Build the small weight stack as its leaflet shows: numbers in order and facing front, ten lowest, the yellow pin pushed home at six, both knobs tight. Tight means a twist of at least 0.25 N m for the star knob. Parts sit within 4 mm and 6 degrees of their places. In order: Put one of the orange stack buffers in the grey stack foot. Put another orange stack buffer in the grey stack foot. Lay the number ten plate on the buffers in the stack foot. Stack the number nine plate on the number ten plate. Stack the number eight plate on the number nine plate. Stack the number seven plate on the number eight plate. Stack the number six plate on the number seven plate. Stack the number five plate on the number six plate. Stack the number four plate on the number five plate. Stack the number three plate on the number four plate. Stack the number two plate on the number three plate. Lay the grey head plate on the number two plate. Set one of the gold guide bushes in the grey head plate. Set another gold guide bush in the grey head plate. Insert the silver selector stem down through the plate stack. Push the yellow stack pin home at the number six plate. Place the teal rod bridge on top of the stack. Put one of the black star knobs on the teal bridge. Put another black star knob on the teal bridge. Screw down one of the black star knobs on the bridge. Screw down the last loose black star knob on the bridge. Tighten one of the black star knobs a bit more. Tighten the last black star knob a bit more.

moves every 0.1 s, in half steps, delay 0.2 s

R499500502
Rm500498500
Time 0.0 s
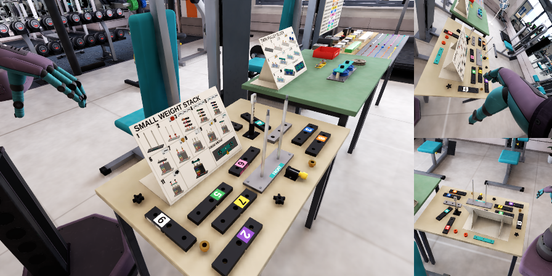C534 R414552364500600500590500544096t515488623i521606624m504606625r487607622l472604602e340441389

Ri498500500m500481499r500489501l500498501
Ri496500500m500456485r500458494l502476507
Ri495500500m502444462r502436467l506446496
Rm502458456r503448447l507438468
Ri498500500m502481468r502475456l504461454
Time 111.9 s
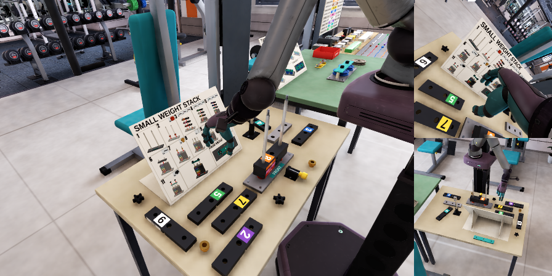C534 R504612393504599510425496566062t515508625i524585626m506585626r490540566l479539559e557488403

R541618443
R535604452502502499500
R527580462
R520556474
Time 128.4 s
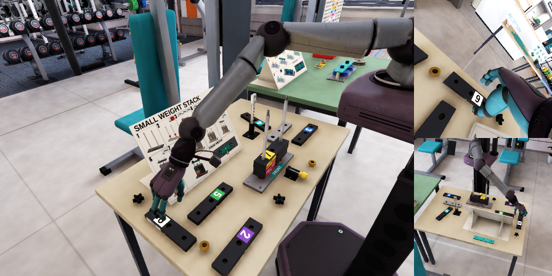C534 R463640365489599505438497421062t515509624i524585625m506585625r490541566l479540559e543540428

hold
hold
R502500499501500502500
hold
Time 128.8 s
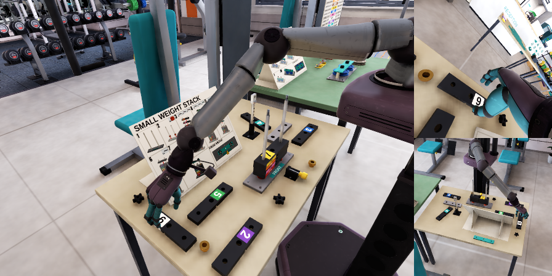C534 R461643364489599505435497424062t515509624i524585625m506585625r490541566l479540559e543542425

hold
R502498501
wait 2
R504508501t500504500i500498500m500498500
R504520501t501514499i500493500m500494499r500500498l500500499
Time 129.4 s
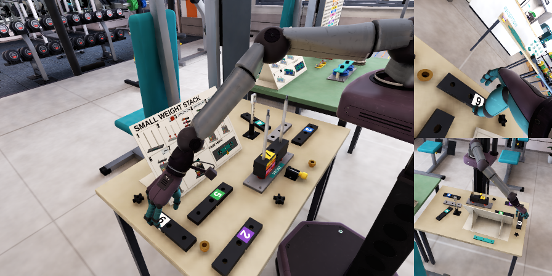C534 R461643364488599505435496424062t515509624i524585625m506585625r490541566l479540559e543541425

R504538501t500506500i500497500m500497500r500500499l500499500
R502552501t501516498i499491499m500492499r500500498l500500498
R504558501t499494500i500501500m500501501r500500501l500500501
R502552501i500502500l500500501
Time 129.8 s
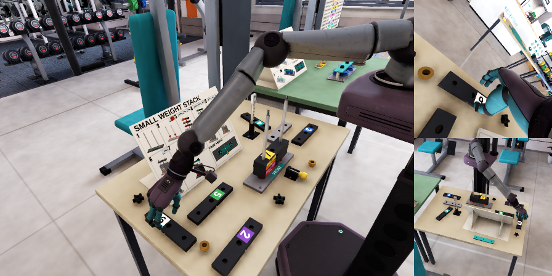C534 R461648364488599505436497424047t516519624i524580625m506580625r490541565l479539559e543547424

R502536499
R502522499
R502510499500500500500
hold
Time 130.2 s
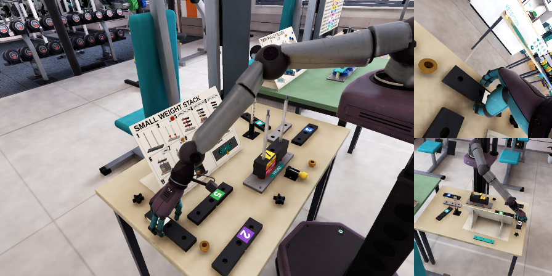C534 R461656364488599505435497424054t515513624i524581625m506582625r490541566l478539559e543553423

hold
hold
Rt501506500i500495500m500495500
hold
Ri500495500m500495500
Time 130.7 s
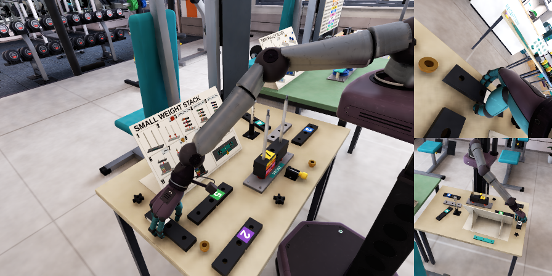C534 R461657364489599505435497424054t515513624i524581625m506581626r490541566l478539560e544555423

Rt500504500i500495500m500495500
Rt500504500i500495500m500495500
Rt500499500i501500500m500499499
Rt501515498i499493499m500493498r500500499l500500499
R504498501t503531492i498486497m500486495r500500497l501500497
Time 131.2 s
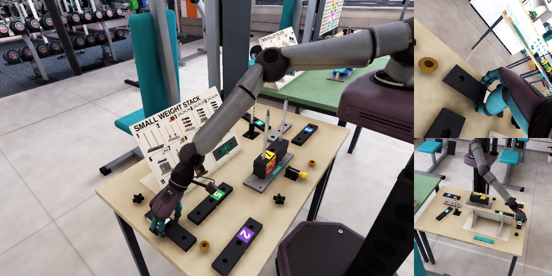C534 R461657364489599505435497424044t515517624i524576625m506576625r490541566l478539560e544555423

Rt504541485i498479495m499480493
R504494499t504539486r500500497
R502490499t504540485i498477494m499478492r500500497l501501498
R502482499l501501498
R502470501r500500497l500500498
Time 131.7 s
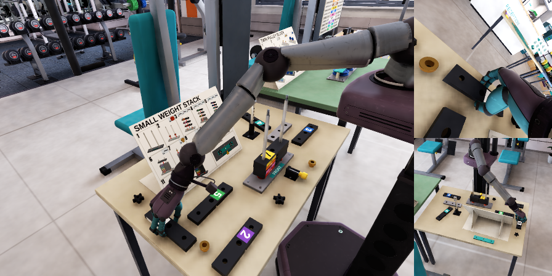C534 R461657364489599506435497424040t515520624i524575625m506575625r490540562l479539556e544554423

R502458501r500500497l500500498
R500448500
R502448501t504541484m500479493r500501497l500501498
R502458499
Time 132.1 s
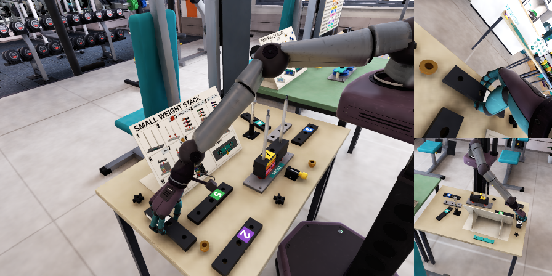C534 R461652364489599505435497424040t516519624i524574625m506574625r490540559l479540554e543550424

R502472501
Rm499479492r500501499l500501499
hold
hold
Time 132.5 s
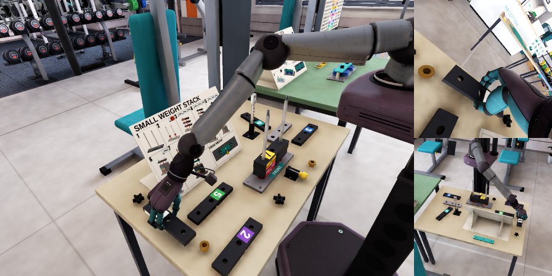C534 R461648364489599505435497424040t516519624i524574625m506574626r490541557l478541552e543546424

R511480505500496500500t503541484r499501499l500501499
R520468512500490500500
R535446523500482500500
R549426533498474499500
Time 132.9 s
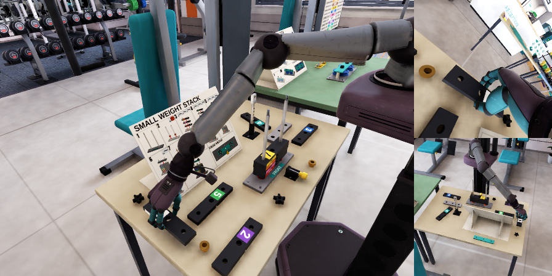C534 R462647364489599505437497422040t516519624i524574625m506574626r490543556l478542551e543544426

R565404543498466499500e534458605
R575390551500458500500e546456615
R582382555500454500500e556456616
R584378555500454500500e561458607
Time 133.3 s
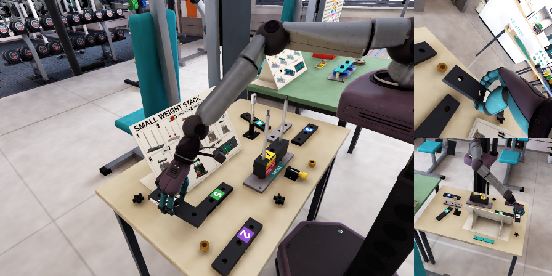C534 R471634371488599503452497413040t516519624i524574625m506574626r490543556l478542551e548537442

R584378555498454499500e562466597
R584378555498454499500e561466584
R586380556498452499500
R586380556501452498500
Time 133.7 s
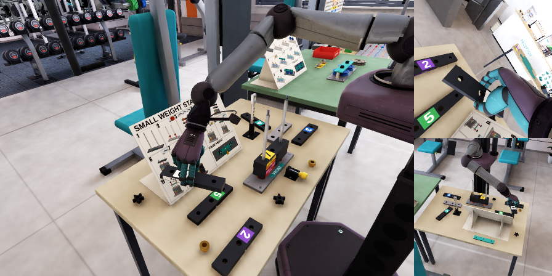C534 R485615381487599500476496403040t516519624i524574625m506574626r490543556l478542551e559530460

R586380556501452498500
R584380555501454498500
R584380557499454498500
R585382558499454498500e556470539
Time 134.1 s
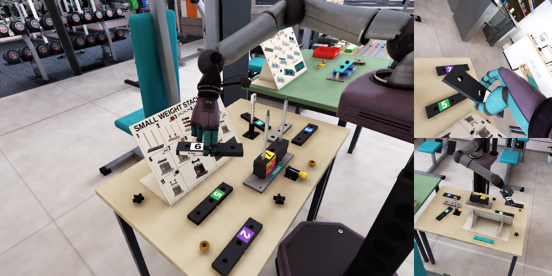C534 R498596390487599497504497400040t516519624i524574625m506574626r490543556l478542551e570523470

R589390559499452498500e558474537
R593402560501452498500
R600426566501452498500
R606448572501452496500
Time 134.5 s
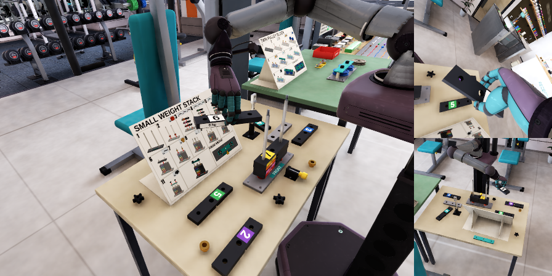C534 R513578400489599493530497405040t516519624i524574625m506574626r490543556l478542551e580517477

R615476579502452494500
R621492580502452494500e572508539
R623504581502452494500e574512538
R619508580501454496500
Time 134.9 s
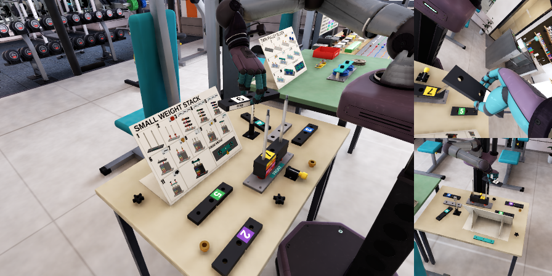C534 R531573413492599492555497416040t516519624i524574625m506574626r490543556l478542551e592515483

R605512569501460496500t502541484
R586514556503468497500
R559514535503478497500
R536510521501486496500
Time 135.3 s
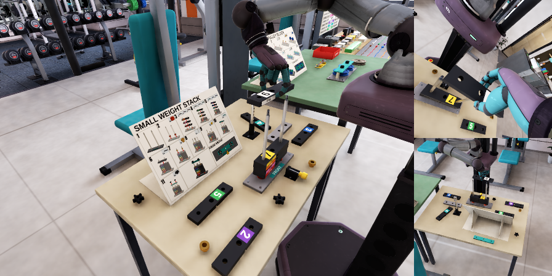C534 R549576425495599491573498432040t515520624i524574625m506574626r490543556l478542551e605517488

hold
hold
hold
R504494499
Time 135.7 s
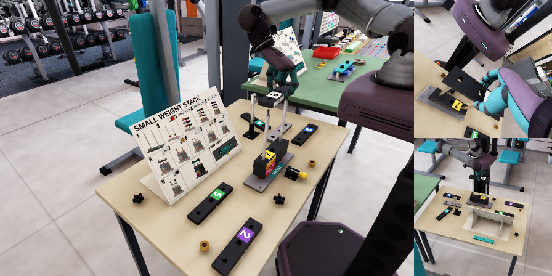C534 R553578428497600491577497436040t514520624i524574625m506574626r490543556l478542551e607517489

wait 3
R502498499
R502504501501502502500
R502512501
R504518501
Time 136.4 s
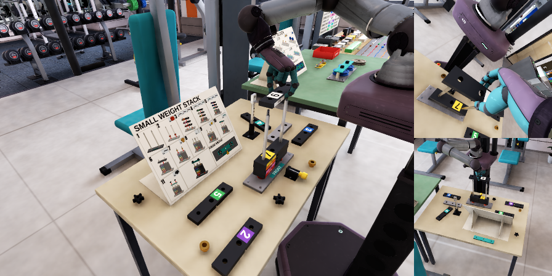C534 R553578428497600492577497436040t514520624i524574625m506574626r490543556l478542551e607518489

R504522499500502500500
R504526499
R504526499
R502526499e493522502
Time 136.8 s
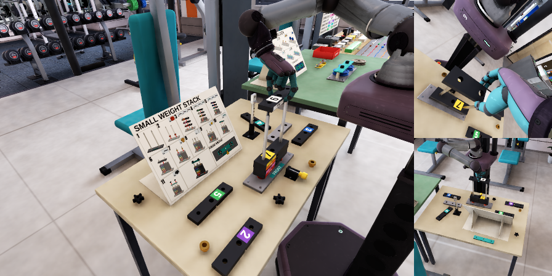C534 R553583428497600492576497435040t514520624i524574625m506574626r490543556l478542551e607520490

R502528501
R502534501
R504550501
R504568499t505541484i498479494
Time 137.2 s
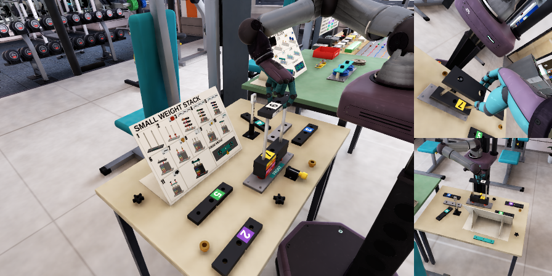C534 R553588428497600492576497435040t514520624i524574625m506574626r490543556l478542551e606523490

R504590499
R502604501e485560502
R502614501
R502616499
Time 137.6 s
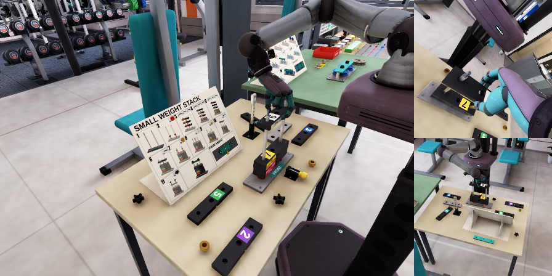C534 R553602428497600492576497435040t515519624i524574625m506574626r490543556l478542551e604531491

R504610499
R504598499e483556493
R504574499e491546495
R504552501e495534496
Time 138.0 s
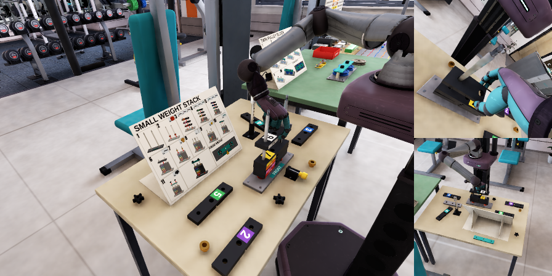C534 R553622428497600492576497435040t515520624i524574625m506574626r490543556l478542551e601542490

R504530501e497522497
R504514501
hold
R502502499t503532490i498484496m500484495
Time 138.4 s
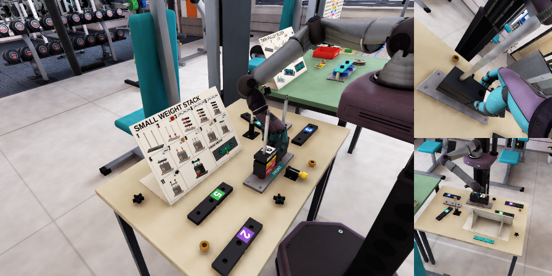C534 R553632428497600492576497435040t515519624i524574625m506574626r490543556l478542551e600547490

Rt501512498i499494499m500494499
Rt500499500i500501500m500501500
R502500501t500497500i500503500m500503500
Rt500496500i500505500m500505500
Rt500491499i500511500m500510499r500500503l501498503
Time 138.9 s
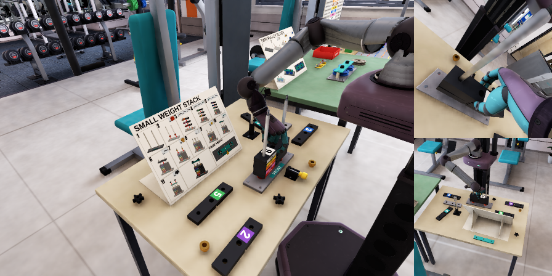C534 R553633428497600492576497435042t515518625i523575625m506575626r490543556l478542551e600547489

Rt500493500i500508500m500507500r500499504l501497504
Rt500497500i500502500m500502500r501497505l500498504
Rt500501500r500498506l501498503
Rl501498503
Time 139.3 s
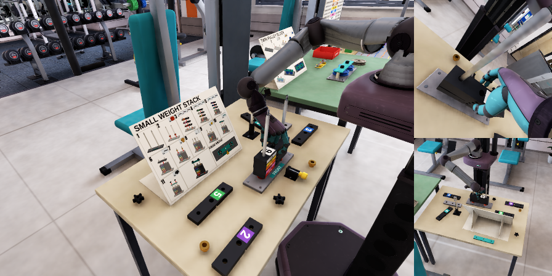C534 R553633428497600492576497435060t515510624i523585625m506584625r490542559l478540554e600547489

Rl501499503
Rt500501500r500500502
Rr500500502
Rl500500501
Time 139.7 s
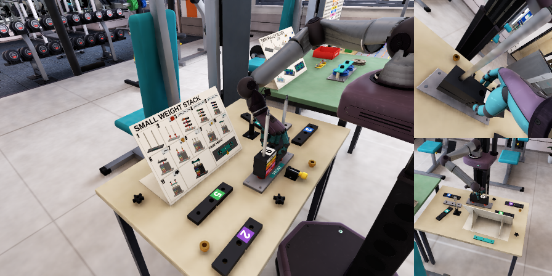C534 R553633428497600492576497435056t515511624i523582625m506582626r490540566l479538558e600547489

hold
R502494499l500501501
R502488499
R502472499
R502450501
R502424501
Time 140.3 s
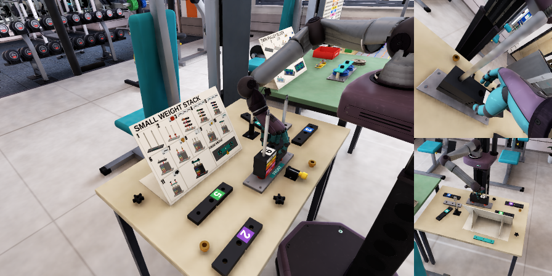C534 R553631428497600492576497435056t515511624i523582625m506582626r490540566l479539559e600546490

R502398501
R502378499e517436505
R502364499e524430505
R502356499e521428500
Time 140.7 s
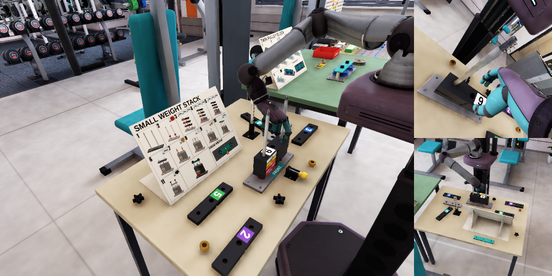C534 R553616428496600492576498435056t515512624i523582625m506582626r490540566l479539559e602537491

R502352499e521426498
R502358499e520430495
R504370499e517436492
R504394501e511448491
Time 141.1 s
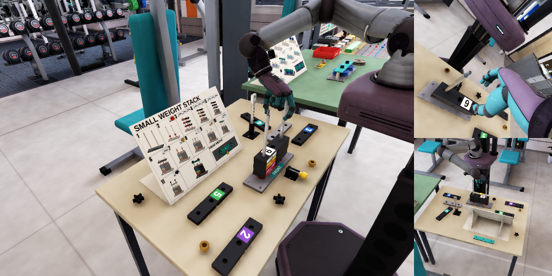C534 R553594428496600492576498435056t515512624i523582625m506582626r490540566l479539559e605527491

R502422499e508466494
R501452498
R501476498500500500500
R502490501
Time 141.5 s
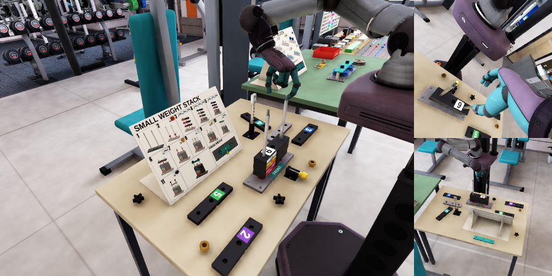C534 R553576428496600492576498435056t515512624i523582625m506582626r490540566l479539559e608517489

hold
hold
hold
B501500500
B508505499
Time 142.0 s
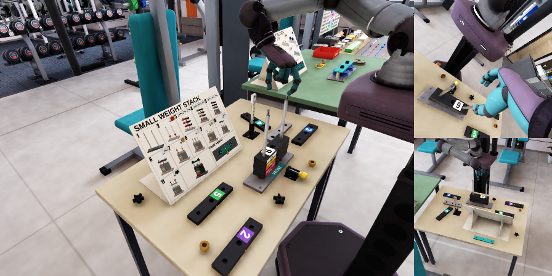C534 R553575428496600492576498435056t515512624i523582625m506582626r490540566l479539559e608516489

B521512498
B530518497
B530518497
B520512497
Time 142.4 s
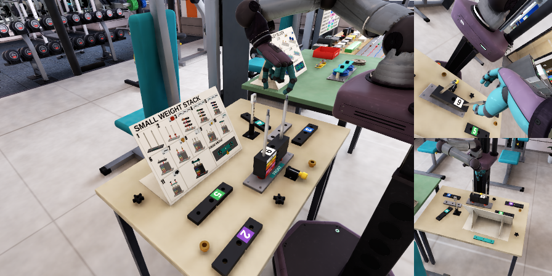C534 R546575431496600492576498435056t515512624i523582625m506582626r490540566l479539559e600517492

hold
hold
hold
hold
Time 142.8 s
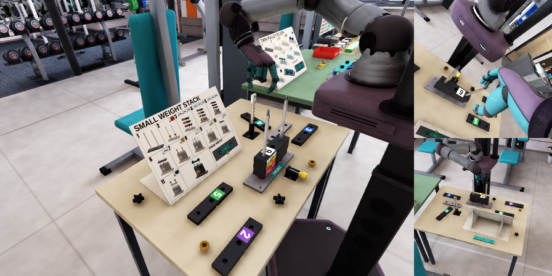C534 R540575434496600492575498434056t515512624i523582625m506582626r490540566l479539559e596516494

hold
hold
hold
hold
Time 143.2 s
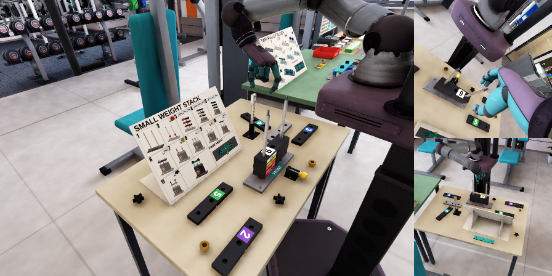C534 R540575434496600492575498434056t515512624i523582625m506582626r490540566l479539559e595517494

R495496490t500497500i500503500m500503500
R481494478
R460490457
R445492438
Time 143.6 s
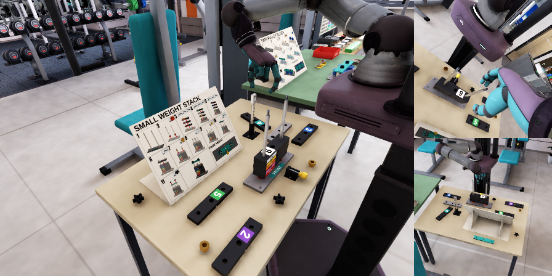C534 R539575432496600492575498434059t515510624i523584625m506584626r490540566l479539559e594516494

R430506424
R426530418498498501500e398524463
R429562421e402544464
R435590429e408560464
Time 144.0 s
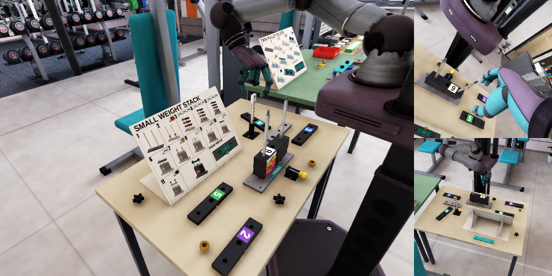C534 R529575423497600492576497435061t515509624i523585625m506585626r490540566l479539559e584516490

R441612435e415568461
R444624440
R446628441497500503500
R446628441
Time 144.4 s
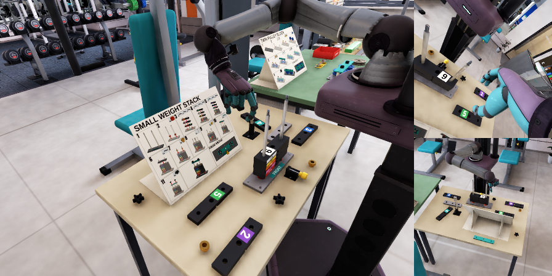C534 R516593410497600491576497435061t515509624i523585625m506585626r490540566l479539559e563527482

R446628441
R446630443e437586436
R446630443
R448628443497500503500
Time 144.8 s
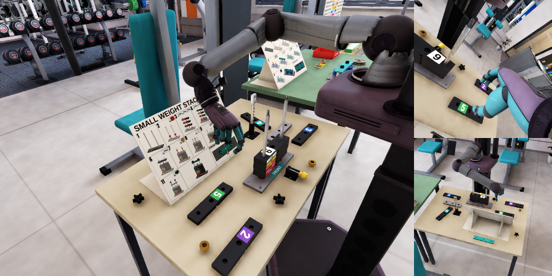C534 R506615400496599490576496435061t515509624i523585625m506585626r490540566l479539559e551540472

R451618446
R457602452
R468576466
R477552477
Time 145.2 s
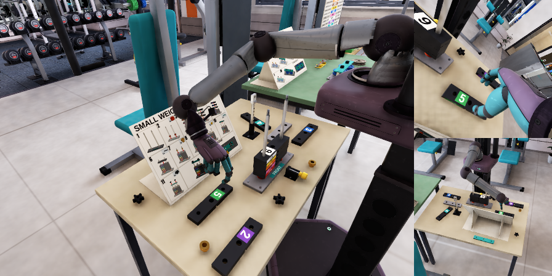C534 R497636390496599489576496435061t515509624i523585625m506585626r490540566l479539559e543554459

R489528488
hold
hold
R502498499
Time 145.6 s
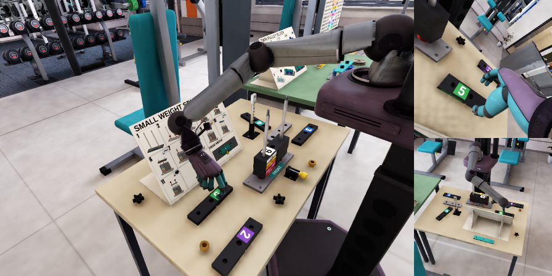C534 R494643387495599488576496435061t515509624i523585625m506585626r490540566l479539559e541558454

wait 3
R502506499t500504500i500498500m500498499e499512496
R502518499500498500500t501512500i500495500m500494499r500500498l500500499e500520492
R502540499t500506500i500498500m500498500r500500499l501500500
R502554499t501513499i500493500m500494500r500501498l501500498
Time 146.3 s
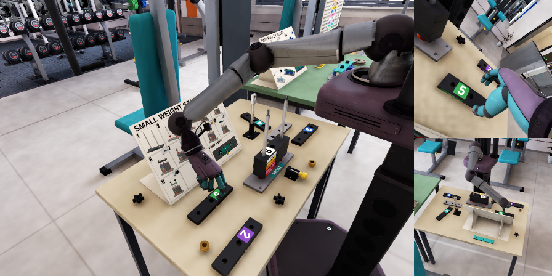C534 R494644387495599489576497435059t515510624i523584625m506584625r490540566l479539559e541559453

R504558501t500495500i501500500m500501500r500500501l500500501
R504552501i500501500m500501500l500500501
R504536501i500503500
R502522499
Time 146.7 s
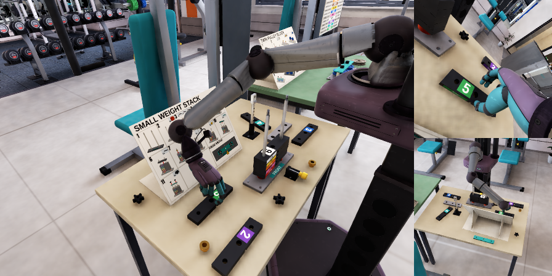C534 R494652387495599488577496436047t516518624i524580625m506580625r490540565l479539559e540565450

R502510499
hold
R502500501
Rt500506500i500495500m500495500
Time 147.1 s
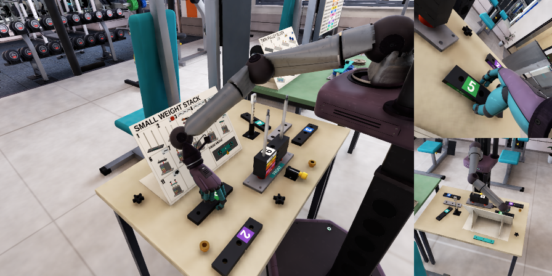C534 R494657387495599488577496436055t515512624i524582625m506582625r490540566l479539560e540566449

hold
Ri500495500m500495500
Rt500504500i500495500m500495500
Rt500504500i500495500m500495500
